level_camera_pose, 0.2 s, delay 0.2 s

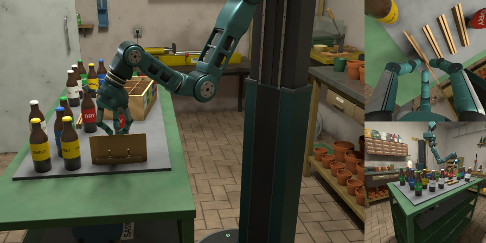R -210 430 1062, -2 97 22, 81 -12 58, 22, tips 0 -19 152, 16 9 152, -17 10 153. Base. Camera 1422, 0 36 93, 100 1 0
R448607516498597522581488558022t500500500i500500500m500500500 B500500500

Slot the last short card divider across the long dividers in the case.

R448613516498597522581488558012t500505500i496497500m504497500
